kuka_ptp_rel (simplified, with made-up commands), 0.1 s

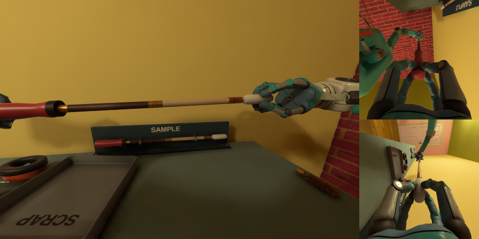R joints 21 58 -11 102 144 -69 -26, 410 -234 1072, -1 100 -4, 73 3 68, 14, tips 0 -13 122, 14 0 122, 0 14 121, -13 0 122. L joints 61 84 -85 98 18 68 2, 410 262 1053, 0 -100 5, 81 -3 -58, 21, tips 0 14 121, 16 0 121, 0 -20 122, -18 0 122. Torso joints 449. Base. Camera 169 -14 1093, 96 -14 -24, -15 -99 0

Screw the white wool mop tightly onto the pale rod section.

R: PTP_REL {A1 0.00, A2 -0.02, A3 -0.03, A4 0.12, A5 -0.06, A6 0.12, A7 10.61}
R: GRIP(0.1)
L: PTP_REL {A1 -1.83, A2 -0.26, A3 2.50, A4 -0.23, A5 -0.88, A6 -0.06, A7 -11.21}
L: GRIP(5.8)
